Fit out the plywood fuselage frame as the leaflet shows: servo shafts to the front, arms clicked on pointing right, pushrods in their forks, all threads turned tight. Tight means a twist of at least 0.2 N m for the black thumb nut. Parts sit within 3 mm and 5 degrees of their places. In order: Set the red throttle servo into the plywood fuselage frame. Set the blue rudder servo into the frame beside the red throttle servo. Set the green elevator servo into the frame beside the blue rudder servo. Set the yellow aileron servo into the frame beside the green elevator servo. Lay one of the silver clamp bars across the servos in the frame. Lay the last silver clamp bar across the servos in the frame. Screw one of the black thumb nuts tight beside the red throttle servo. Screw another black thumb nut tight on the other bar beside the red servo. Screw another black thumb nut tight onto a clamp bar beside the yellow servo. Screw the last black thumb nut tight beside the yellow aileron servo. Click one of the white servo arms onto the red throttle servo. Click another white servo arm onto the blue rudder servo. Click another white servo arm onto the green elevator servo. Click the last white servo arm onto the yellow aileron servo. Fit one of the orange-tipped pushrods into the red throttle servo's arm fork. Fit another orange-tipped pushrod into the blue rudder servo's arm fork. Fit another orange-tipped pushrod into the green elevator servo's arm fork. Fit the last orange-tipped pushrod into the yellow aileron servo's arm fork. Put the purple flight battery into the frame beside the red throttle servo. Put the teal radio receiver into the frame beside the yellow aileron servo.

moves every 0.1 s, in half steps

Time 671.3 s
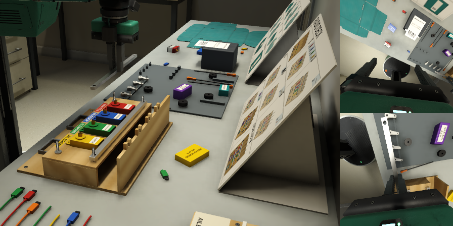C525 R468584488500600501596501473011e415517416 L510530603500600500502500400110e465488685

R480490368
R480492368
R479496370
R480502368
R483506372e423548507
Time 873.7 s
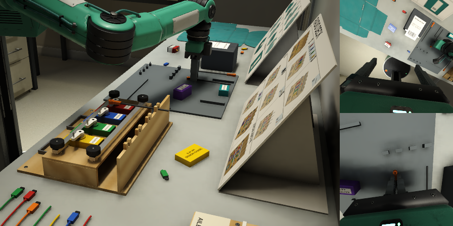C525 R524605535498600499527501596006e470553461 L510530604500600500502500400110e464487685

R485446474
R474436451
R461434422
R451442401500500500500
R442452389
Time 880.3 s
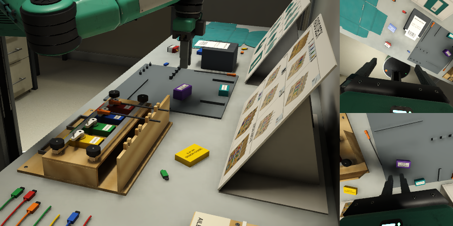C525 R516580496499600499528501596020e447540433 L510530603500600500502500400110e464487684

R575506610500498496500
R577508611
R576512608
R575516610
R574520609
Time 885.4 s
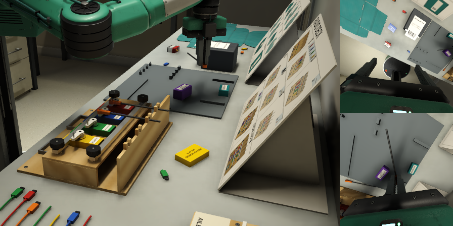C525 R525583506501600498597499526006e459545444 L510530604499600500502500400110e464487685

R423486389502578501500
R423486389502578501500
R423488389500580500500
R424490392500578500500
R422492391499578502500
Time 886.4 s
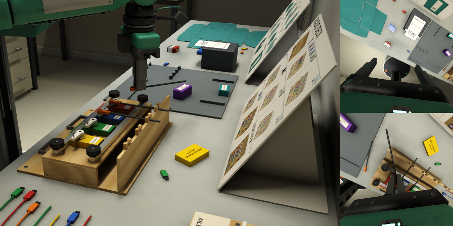C525 R485580447500600499539499408006e400530413 L510530603500600500501500400110e464488685

R428500392500576500500
R432504397500572500500
R441506412500562500500e430470504
R453508431500548500500
R471512456500530500500
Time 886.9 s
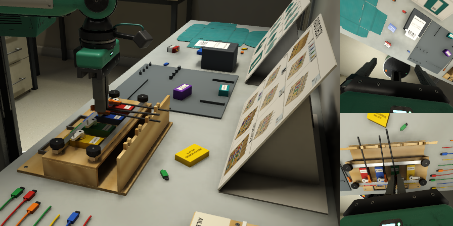C525 R470581422500600500480500402006e378520413 L509530603500600500502500400110e464488685

R483514478499516502500
R493508493
R496500500498502499500
hold
hold
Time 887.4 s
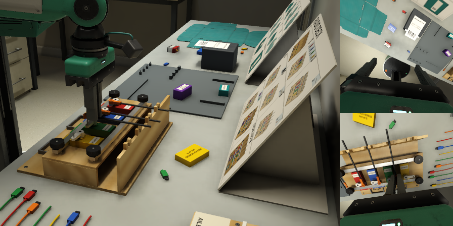C525 R467583419499600499473499404006e375518413 L510530603500600500501500400110e464488685

R499498502
hold
R500498504
R501498506
hold
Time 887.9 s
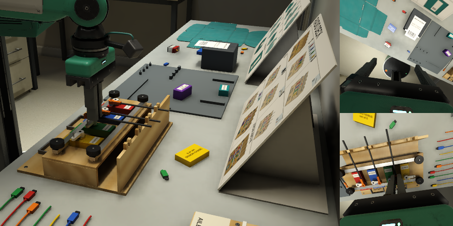C525 R468583419499600499473499404006e376519413 L510530603500600500502500400110e464488685

hold
hold
R496502502
R496506502
R496506502
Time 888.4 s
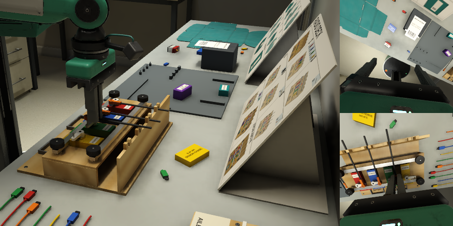C525 R468584419499600499473499404006e376519413 L510530603500600500502500400110e464488685

R499504502
R499504502
R499504502
hold
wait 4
R496496502
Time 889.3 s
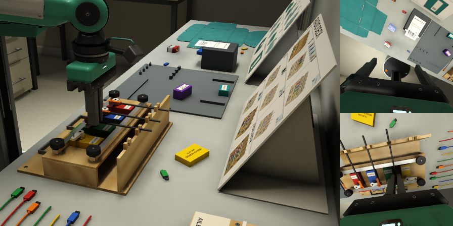C525 R468586419499600499473499404006e376519413 L510530603500600500502500400110e464488685

hold
hold
hold
R497502501
R497506501
R497506501
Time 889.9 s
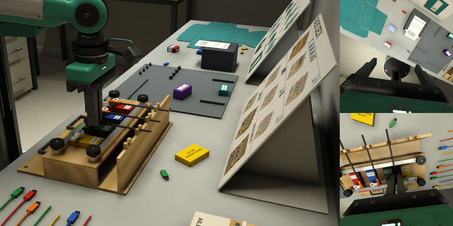C525 R467586419499600499473499404006e376518413 L510530603500600500502500400110e464488685

R497504501
R497500501500500500500
R497498501500500500511
hold
hold
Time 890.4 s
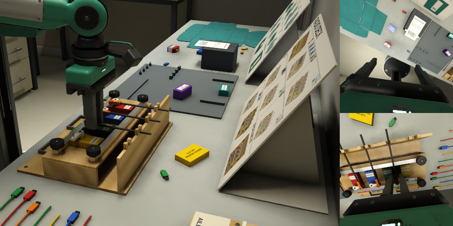C525 R467587419499600499473499404017e376518413 L510530603500600500502500400110e464488685

hold
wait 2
R500484504
R502472508500504500500
R510470525500516500500
R523476547500530500483
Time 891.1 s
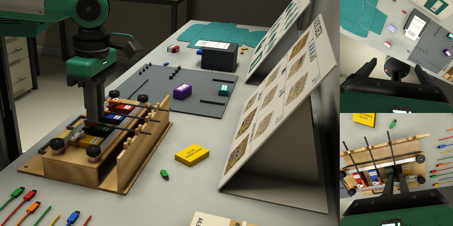C525 R468583421499600499468499405017e377519413 L509530603500600500502500400110e464488685

R541482575500548500500
R553486596500562500500
R563494612500572500500
R567500616500578500500
R567508619500582500500
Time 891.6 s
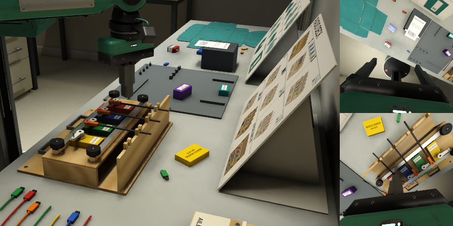C525 R483581446499600499423499437000e397529413 L510530603500600500502500400110e464488685

R567514619500582500500
R567524616501580498500e618548530
R562534609501574498500e608548538
R550542590501562498500e587544537
R535550569500550500500
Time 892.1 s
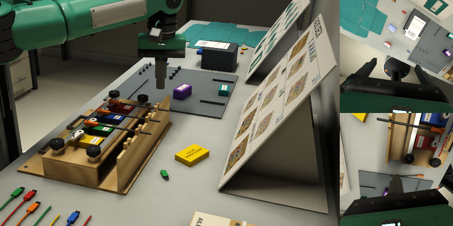C525 R500589474499600500400499498000e425543421 L510530603500600500502500400110e464487685

R518544539500528500500
R507532519501510498500
R500516504
hold
hold
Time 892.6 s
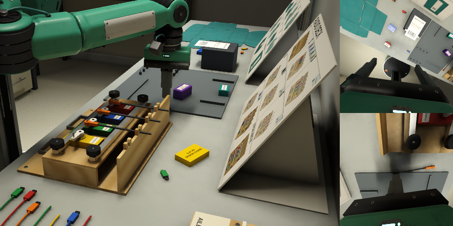C525 R502597479500600500401500511000e429547423 L510530603500600500502500400110e464488685

R499498502
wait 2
R497502501
R499506502
R498508503
R498512503
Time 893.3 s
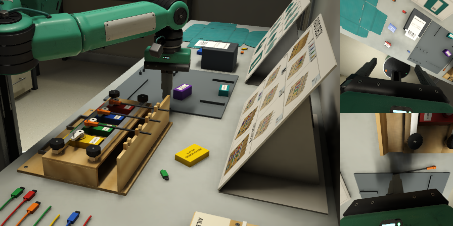C525 R503598479500600500401500511000e429547423 L510530603500600500502500400110e464488685

R497520501
R497526501
R499524502
R499516502
R497508501
